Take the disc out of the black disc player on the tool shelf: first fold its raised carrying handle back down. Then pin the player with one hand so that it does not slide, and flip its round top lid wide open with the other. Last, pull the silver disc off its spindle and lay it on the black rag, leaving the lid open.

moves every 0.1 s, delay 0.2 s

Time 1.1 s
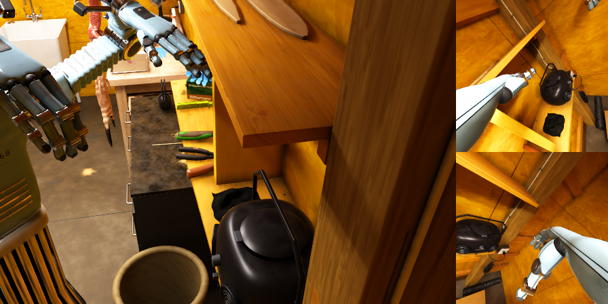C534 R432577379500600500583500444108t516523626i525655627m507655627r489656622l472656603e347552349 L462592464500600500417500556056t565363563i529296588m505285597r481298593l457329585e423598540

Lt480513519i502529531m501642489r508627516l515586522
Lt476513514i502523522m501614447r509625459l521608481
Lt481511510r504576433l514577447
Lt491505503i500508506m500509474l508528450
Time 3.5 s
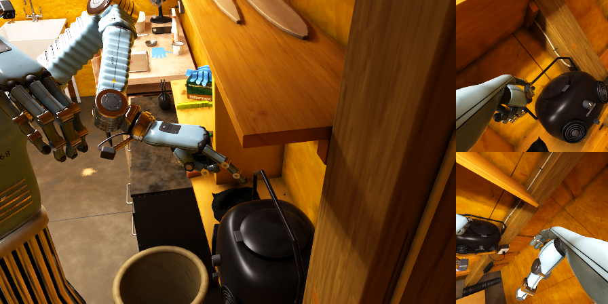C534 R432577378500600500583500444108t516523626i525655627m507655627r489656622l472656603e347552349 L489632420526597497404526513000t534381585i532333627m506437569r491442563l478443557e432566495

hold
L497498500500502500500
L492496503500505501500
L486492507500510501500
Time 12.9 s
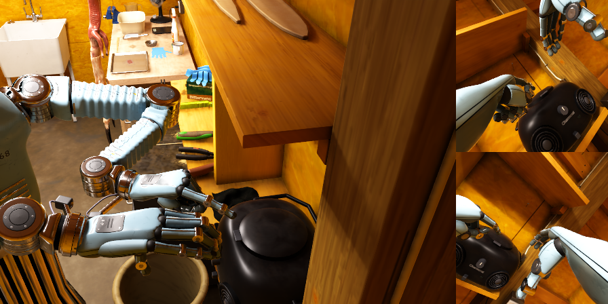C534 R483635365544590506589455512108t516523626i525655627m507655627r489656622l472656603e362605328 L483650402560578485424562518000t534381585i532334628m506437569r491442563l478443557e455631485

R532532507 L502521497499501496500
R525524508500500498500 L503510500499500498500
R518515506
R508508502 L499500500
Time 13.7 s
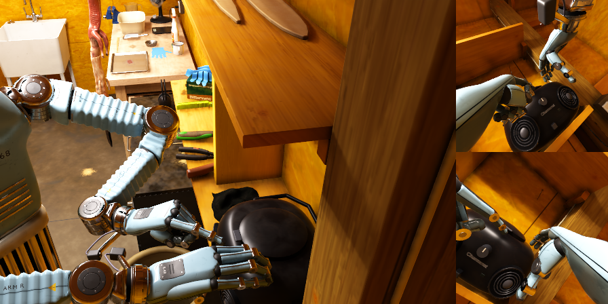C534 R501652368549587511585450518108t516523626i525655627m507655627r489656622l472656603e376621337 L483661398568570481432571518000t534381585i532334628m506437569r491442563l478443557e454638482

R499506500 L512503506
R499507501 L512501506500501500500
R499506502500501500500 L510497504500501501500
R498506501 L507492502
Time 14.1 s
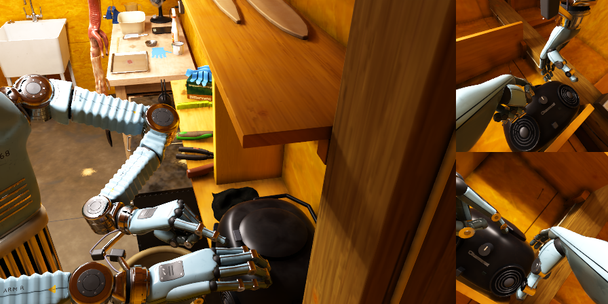C534 R501654368549587511585450518108t516523626i525655627m507655627r489656622l472656603e375623337 L486662399568570480432571519000t534381585i532334628m506437569r491442563l478443557e454637485

R498507500 L504487501501500501500
R499506500 L504479501501500502500i499499499e504482503
Ri500497501 L505472502501500503500
Ri500496502 L508466503501500504500
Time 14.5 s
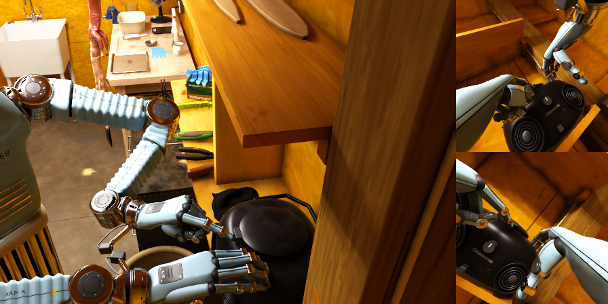C534 R500656368550586510584449517108t516523626i525658626m506656627r489656622l472656603e375626338 L489658400567572480431570521000t534381585i532334628m506437569r491442563l478443557e455632487

Ri500495502 L510464503501500504500
Ri500494503 L513464503501500504500
Ri500493503m500498501 L517465504501499504500e501472510
L520467505501500504500e499473510
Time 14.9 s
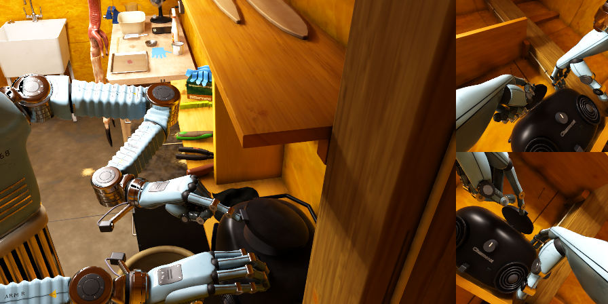C534 R500656368550586510584449517108t516523626i525658626m506656627r489656622l472656603e375626338 L492644401562576481427565522000t534381585i531333627m506437569r491442563l478443557e456622492

Ri500493503e501497500 L523470505501500504500e498476512
Ri500492503 L526473506501500504500e497478511
L528476507501500503500
Ri500492504 L528480507501500503500
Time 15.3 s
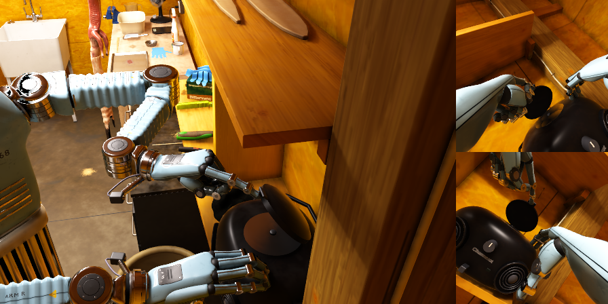C534 R500656368550586511584449517108t516523626i525658626m506656627r489656622l472656603e375627337 L501631404557580483423560523000t534381585i531333627m506437569r491442563l478443557e455610496

Ri500492504 L527484506500500503500
Ri500491504 L522489505500500502500
Rm501499500 L516493504500500501500i501500500
L503494501500500501500
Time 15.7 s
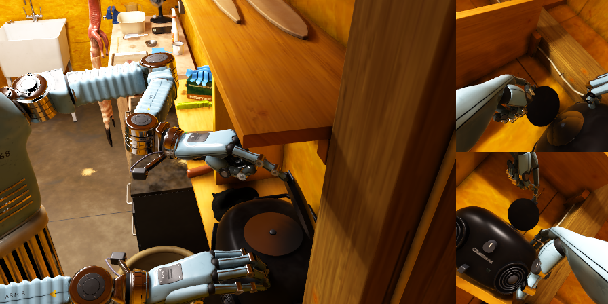C534 R500656368550586511584449517108t516523626i525657627m506655628r489656622l472656603e375627337 L513622406553583484420555523000t534381585i531333627m506437569r491442563l478443557e454606499

Ri500491503 L489495498
Ri500491503 L482498496
Ri500490503 L481502495i499500500
L488502497
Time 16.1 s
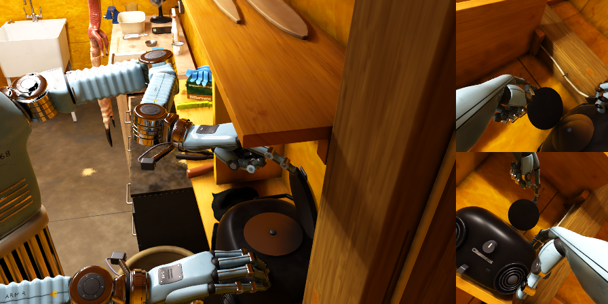C534 R500656368550586511584448517108t516523626i525656627m507655627r489656622l472656603e375627337 L512620407552584484419554523000t534381585i532333627m506437569r491442563l478443557e454605499

hold
Rm500501500
Ri499490504
L499501499
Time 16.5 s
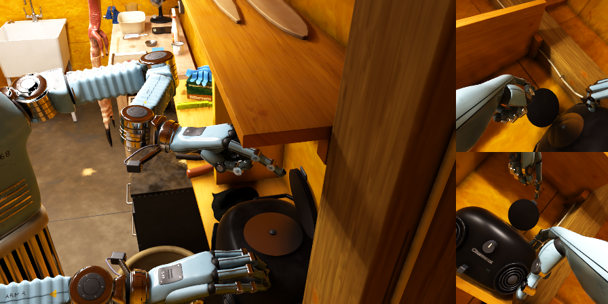C534 R501656368550586511584448517108t516523626i525656627m507655627r489656622l472656603e375627338 L508621406552584484419554523000t534381585i531333627m506437569r491442563l478443557e454605499

L493505498501499502500
Ri500490504 L486510496502498505500
L477516493503496509500e504498482
L470521491503495512500
L467525490503494513500
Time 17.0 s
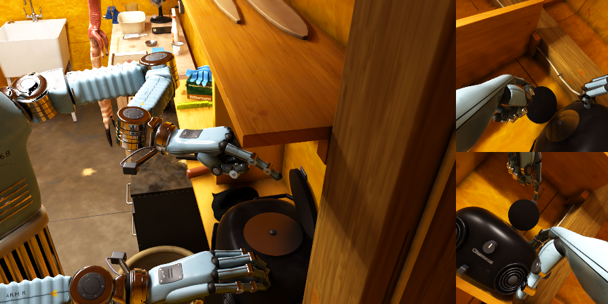C534 R501656369550586511584448517108t516523626i524656627m507655627r489656622l472656603e375627337 L504624405548587487416550522000t534381585i531333627m506437569r491442563l478443557e455605495

R499505500 L467526490503494514500
Ri500489504 L471527491503495514500
L477528492503496513500
L487528495503497510500
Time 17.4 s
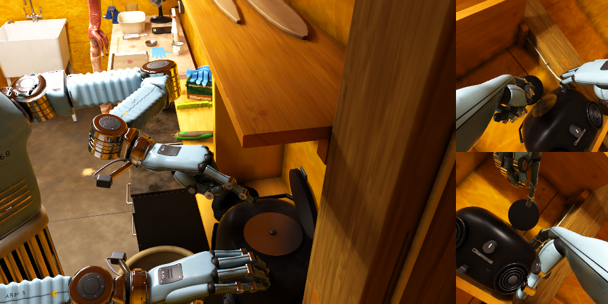C534 R501656369550586511584448517108t516523626i525656627m507655627r489656622l472656603e375627337 L489635401531595493407532517000t534381585i531333627m506437569r491442563l478443557e457608483

L497527499502499507500
L502522500501500505500e500506501
R499505500 L504516501
L507509501
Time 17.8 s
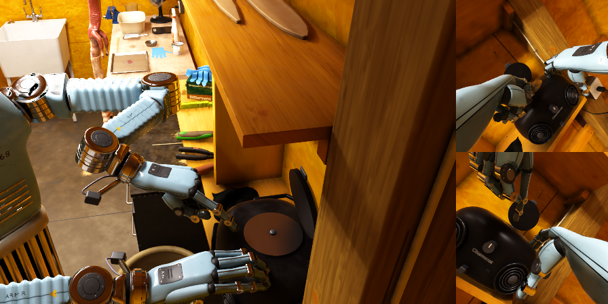C534 R501656369550586511584448517108t516523626i525656627m507655627r489656622l472656603e375626337 L484647399518598497403518514000t534381585i531333627m506437569r491442563l478443557e458613480

L510505502
L508502502
L506502502
Ri501489504 L505502502i500499500
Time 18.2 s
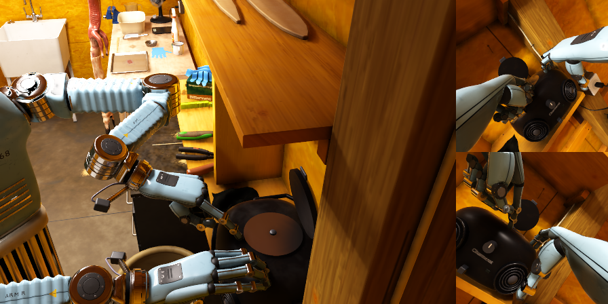C534 R500655369550586511584448517108t516523626i525655627m507655627r489656622l472656603e375626338 L487650400518598497403518515000t534381585i532334627m506437569r491442563l478443557e458614482

L504501502i500498499
L503500501
Ri500489504 L502499500i499496498
L502498500
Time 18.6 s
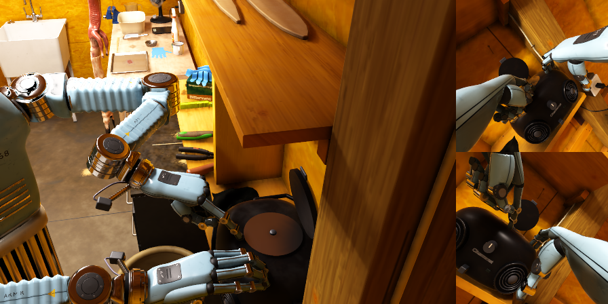C534 R500655368550586511584448517108t516523626i526655627m507655627r489656622l472656603e375626338 L487650400518598497403518515000t534381585i533336629m506437569r491442563l478443557e458614482

Ri499489504 L501497500i498496498
L501496501i498496497
Ri499490504 L500496500i500499499
L501497500i501501500
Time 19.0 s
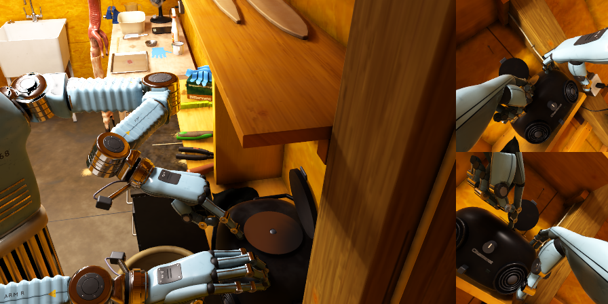C534 R500655369551586511584448517108t516523626i525654628m507655627r489656622l472656603e375627337 L487649400517598497403518515000t534381585i531332627m506437569r491442563l478443557e458613482

L502497500
L499496500i500501501
L495494499
Ri500491503 L496493500501503500500
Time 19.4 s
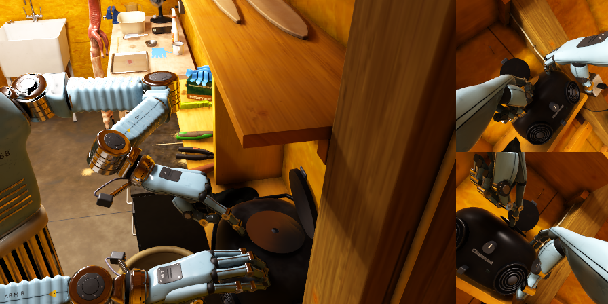C534 R500655369551585511584448517108t516523626i525654628m507655627r489656622l472656603e374627337 L488648400517598497403517514000t534381585i532333627m506437569r491442563l478443557e458612482

L499494501502506500500
L500493504503509501500
Ri500491503 L500490506505512501500
L501489507506514501500
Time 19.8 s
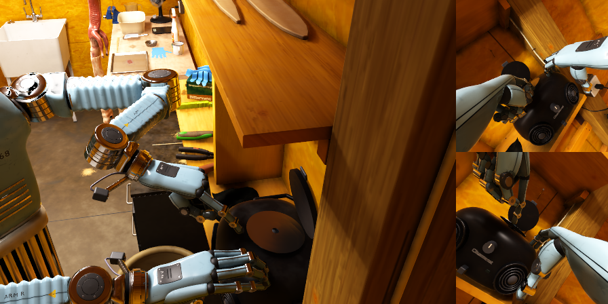C534 R500655369551585511584448517108t516523626i525655628m507655627r489656622l472656603e374627337 L486645401517599498404517521000t534381585i532333627m506437569r491442563l478443557e457610485

Ri500492503 L502488506506515501500
L502489505505515500500
L502490504505513500500e494487520
L502492503504510500500
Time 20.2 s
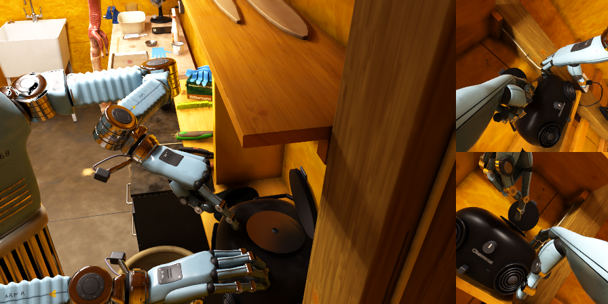C534 R500655369551586511584448517108t516523626i525655628m507655627r489656622l472656603e374627337 L487640404516599504410513542000t534381585i532333627m506437569r491442563l478443557e455605495

Ri500492503 L501494502502507500500
L501498501
hold
hold
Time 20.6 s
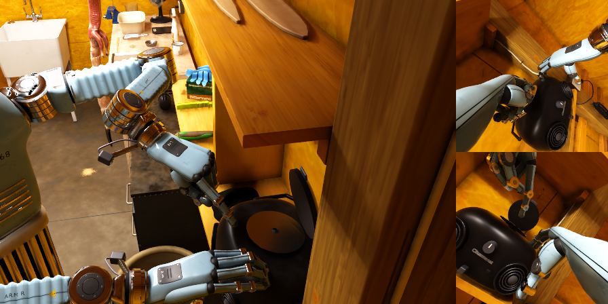C534 R500655369551586511584448517108t516523626i525655628m507655627r489656622l472656603e374627337 L487637405517598506417511555000t534381585i532333627m506437569r491442563l478443557e454602499

Ri500493503
hold
Lt500506512i499500499m500500505r500500501
Lt498529534i497497495m500488531r499498519l501501505
Lt489577543i495495493m500446555r497471552l501493538
Lt484591526i495497493m500413546r496420557l497451560
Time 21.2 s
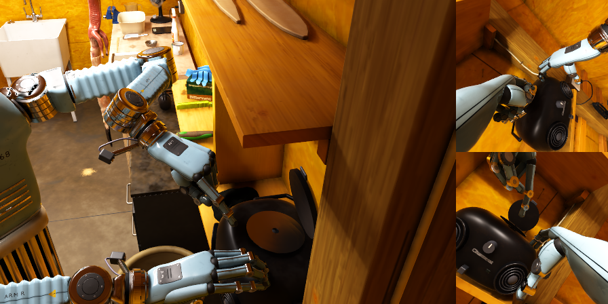C534 R500655369551586511584448517108t516523626i525655628m507655627r489656622l472656603e374627337 L487637405517598506417511555000t534384592i531333627m506437572r491442564l478443557e454602499

Lt485576503i496497494m501413519r497396531l492400535
Lt491541491i498500497m501446497r499417499l492402500
Lt497519492m501477495r502460488l498443479
Lm500487495r502486492l501484487
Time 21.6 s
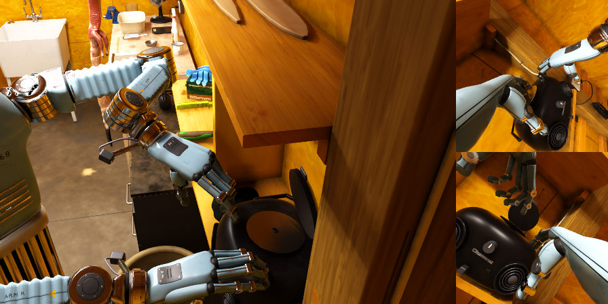C534 R500655369551586511584448517108t516523626i525655628m507655627r489656622l472656603e374627337 L487637405517598506417511555108t519475627i525329619m506348625r487354624l473371617e454602499

Lt499503498i500504503m500495499r501499500l501494494
R498500499 L503500499501502500500t500502498i500501500m500496497r501498499l500494493
R494492498 L508499497503505499500t500500499i500503501m500501500r500501502l499497497
R486482495499500503500 L515499495505509498500t500501499i500501500r500500501l500499499
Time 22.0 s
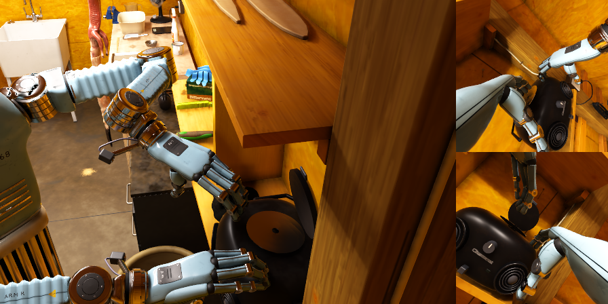C534 R500655369551586511584448517108t516523626i525655628m507655627r489656622l472656603e374626337 L487637405517598506417511555108t516489621i525331619m506332620r488331614l472337596e454602499

R476474492499500504500i500498500 L520498492506513497500t500499501i500500501r500501501
R466472489499500505500i500505498 L524497492506515496500r500502501l500501501
R459476486499500507500i500507497 L525498491506516495500t500497501i500501501m500501500r500504502l500502503
R457479485498500508500 L526499491506516494500t500499500r500503502
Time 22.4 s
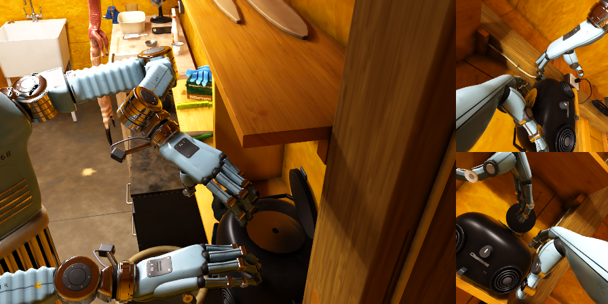C534 R493647366547588509586452517108t516523626i525648630m507655627r489656622l472656603e366613331 L495636403521597511427508568108t517489620i525332620m506332620r489332615l472335593e454602499

R458480486498500509500 L526498492506516494500t500496502i500504502m500502501r500503502l500503503
R465484489499499508500 L526499492505517494500t499500500i500501500m500499500r500502501
R475488492500499505500 L526500493504517493500t499497502i500503502m500501501r500502501
R486493495500500503500 L527506495504516495500i500503502m500504503
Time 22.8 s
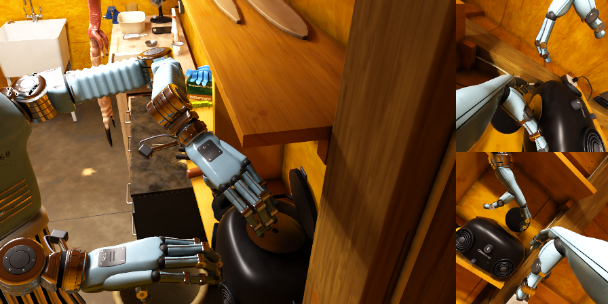C534 R474639359538592507591462518108t516523626i525655627m507655627r489656622l472656603e352592327 L507635399532594514447505584108t517486621i525335621m506334620r489335618l472340599e454603497

R494497499500500502500 L528513497502515497500t500498501i500502502m500501501
R499499500 L525517499500512498500t500494502i500505502m500503501e503509493
L518519501499508498500t500499500i500501500m500500501
L509517502499505499500t500497501i500503501m500502501
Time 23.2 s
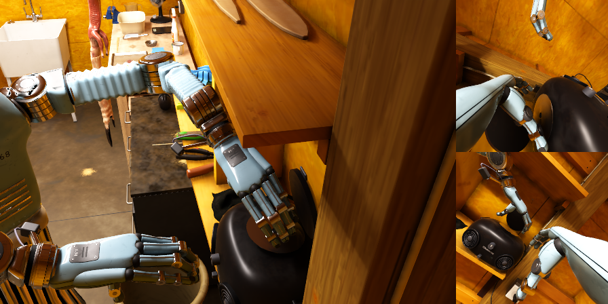C534 R469636358534594507592465518108t516523626i525655627m507655627r489656622l472656603e349587328 L519639396540591510469504595108t516484623i525337623m506336622r489337618l473342601e456606493

R499500500 L502515501t500502499i500499500m500499500
L500508500t500503500i500498500m500501501
hold
Lt500502500i500499500
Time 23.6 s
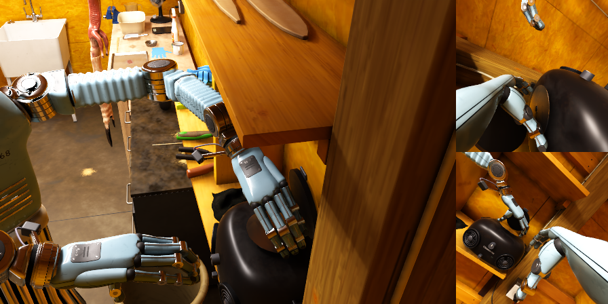C534 R469636358534594507592465518108t516523626i525655627m507655627r489656622l472656603e350587328 L523646397541591507475505597108t516482623i525339624m506336622r489337618l473342601e456609493

hold
L499500500
L499500500
Lt500498501i500501500r500502502l499499499
Lt500496502i500502501m500501501
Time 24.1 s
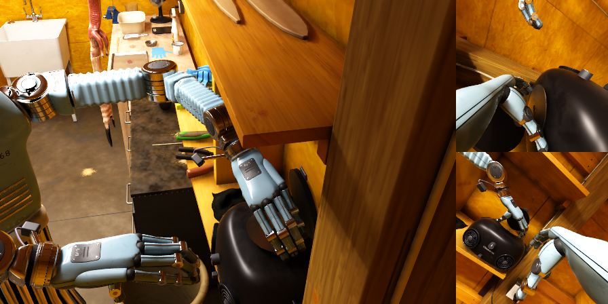C534 R469636358534594507592465518108t516523626i525655627m507655627r489656622l472656603e350587328 L523646397541591506475505597108t516485623i525338624m506337623r489337618l473342601e456609493

Li500505503m500505503r500505503l499502502
Lt500495502i500505503m500506503r500506503
L500500500i500505503m500506503
Ll500499499
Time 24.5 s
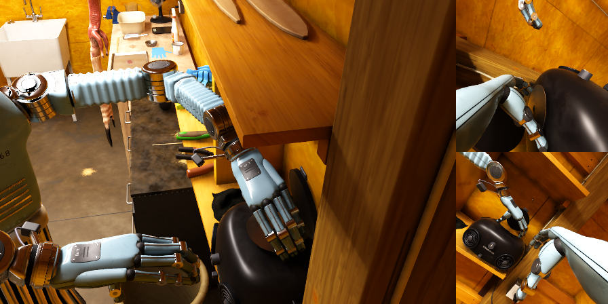C534 R469636358534594507592465518108t516523626i525655627m507655627r489656622l472656603e350587328 L523646397541591507475505597108t516481625i525342626m506341626r489342621l472345604e456609493

Li500501500m500501500r500505500l500501501
Lt501498501i500503501m500501500
Lt500494502i500506502m500502500
Lt500493502i500507502m500503500
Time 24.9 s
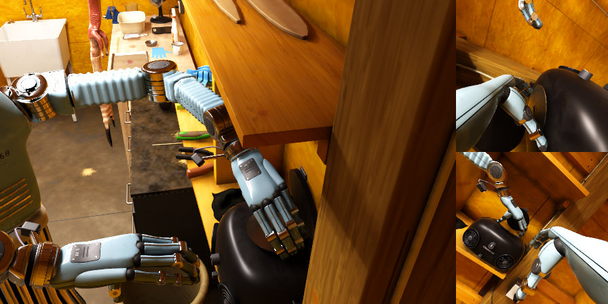C534 R469636358534594507592465518108t516523626i525655627m507655627r489656622l472656603e350587328 L523646397541591507475504597108t516479626i525344627m506345627r489348622l472347605e456609493

L499500500i500508503m500503501r500501500l500501501
L498497500m500503501r500502500
L496493499t501495501i499506502r500503500l500502501
L492488498t501497501i499505501m500501500
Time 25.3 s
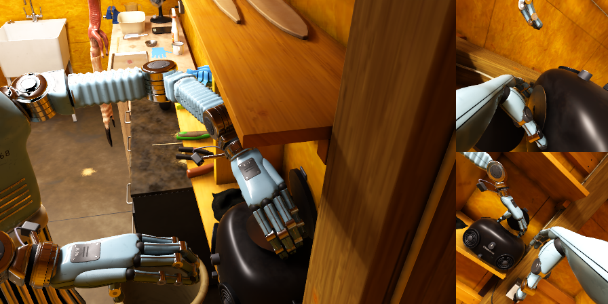C534 R469636358534594507592465518108t516523626i525655627m507655627r489656622l472656603e350587328 L522646397541591507475504597108t515477627i525345627m506348628r489349622l472347606e456609493

L489485498t501499501i499504501m500499500
L489484498t501500500
L491486499t501501500i500504502
L495492500
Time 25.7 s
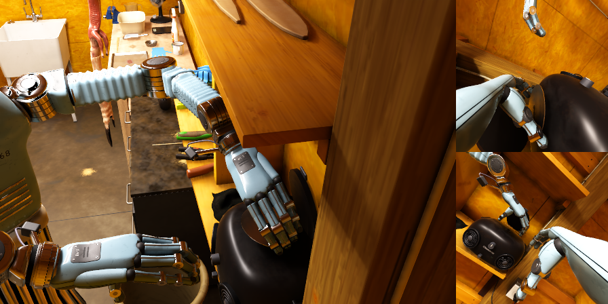C534 R469636358534594507592465518108t516523626i525655627m507655627r489656622l472656603e350587328 L518640396542591507475505597108t516476627i525344627m506348628r489351622l472349606e456606494

L498498500
Lt499499500i500503501
Lt499498500i500504501
L499499501500499500500t499497500
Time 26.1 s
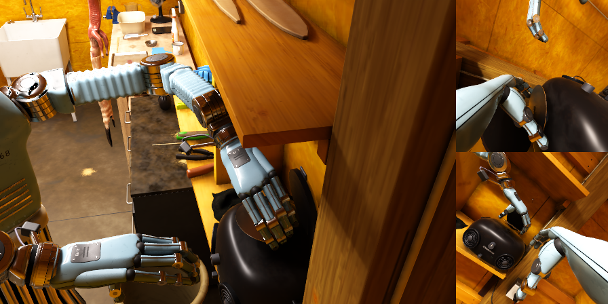C534 R469636358534594507592465518108t516523626i525655627m507655627r489656622l472656603e350587328 L517638396542591507475505597108t517478627i525345627m506348628r489351622l472349606e455605494

L497499507500496499500
L494498514501493499500t500499500
L490498523501489499500t500501500i499504501
L487497529501485498500i499503501m500499499
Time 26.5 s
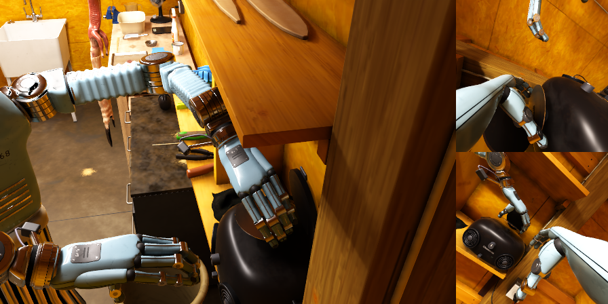C534 R469636358534594507592465518108t516523626i525655627m507655627r489656622l472656603e350587328 L516638399542590510469504595108t516477626i525345627m506348628r489351622l472349606e454604497

L486498533501483498500
L486497533501482498500
L487497533501482498500t501500500i500502501
L488498533502482499500
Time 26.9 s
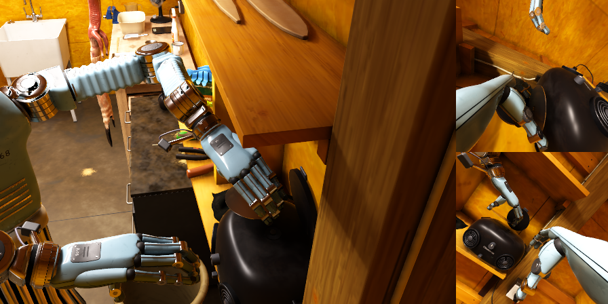C534 R469636358534594507592465518108t516523626i525655627m507655627r489656622l472656603e350587328 L510637413541589520447505585108t516478626i525345627m506347627r489351622l472349606e450601508

L490500534503482499500
L492501535503482499500e493491511
L493502535502482499500e494493508
L494502535502482499500
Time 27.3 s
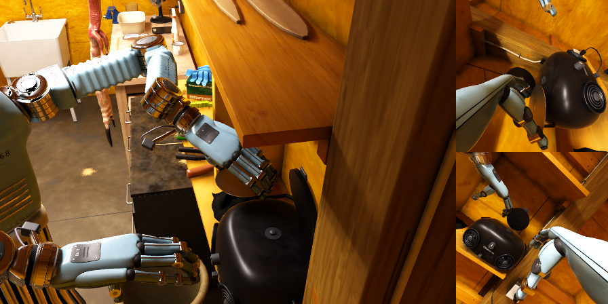C534 R469636358534594507592465518108t516523626i525655627m507655627r489656622l472656603e350587328 L506636428536587533426505567108t517478626i525345627m506347627r489351622l472349606e447598514

L496504535503482500500
L497505535503482500500t499500500
L498509534503482500500
L498515533503482500500
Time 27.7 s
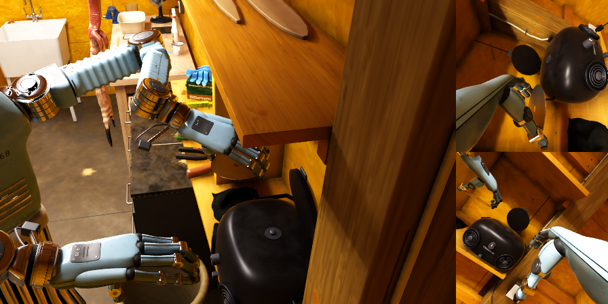C534 R469636358534594507592465518108t516523626i525655627m507655627r489656622l472656603e350587328 L503638444528586543411506545108t516478626i525345627m506347627r489351622l472349606e445598517

L500526528503484500500
L502535522503487500500
L503541513502491500500
L503543505501495501500
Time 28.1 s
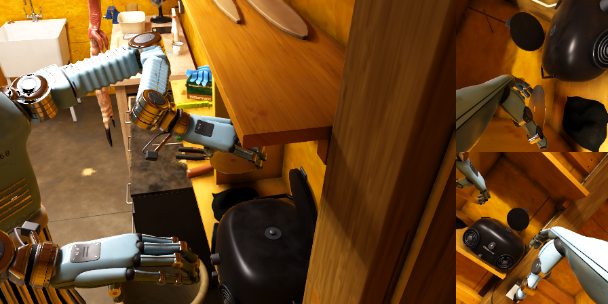C534 R469636358534594507592465518108t516523626i525655627m507655627r489656622l472656603e350587328 L503648456517584551403505524108t516479626i525345627m506347627r489351622l472349606e446601517

L503543501501497501500e507516491
L503541500500498500500
L502535500
L501529500500499500500
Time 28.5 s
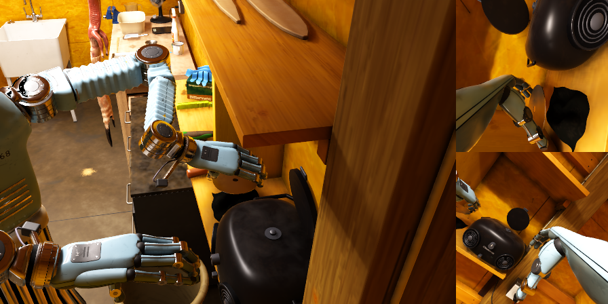C534 R469636358534594507592465518108t516523626i525655627m507655627r489656622l472656603e350587328 L505667458513584552402505518108t516479626i525345627m506347627r489351622l472349606e449609513

L500522500
L500517500
L500514500
L499512500
